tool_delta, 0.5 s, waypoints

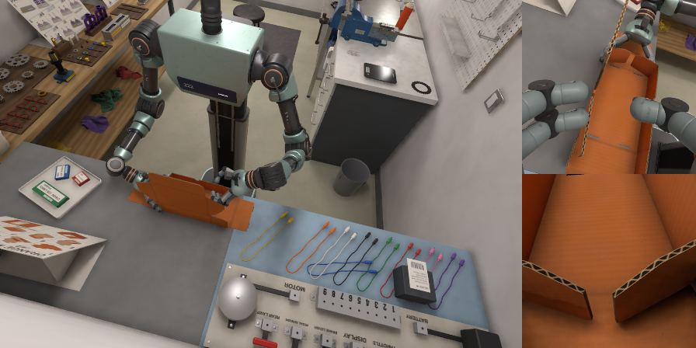R -308 1043 568, 85 47 -24, -26 -1 -96, 126, tips 0 -91 135, 12 77 143, -12 76 145. L -83 791 464, -80 58 11, 0 -17 98, 30, tips 0 24 129, 12 -23 131, -12 -23 130. Base. Camera 1914, 8 83 56, 99 -10 0

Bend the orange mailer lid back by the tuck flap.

R497498501502500501500t500515508i500488504m500478506 L532495539502502534499t500501500i500500500m500500500 B500500500
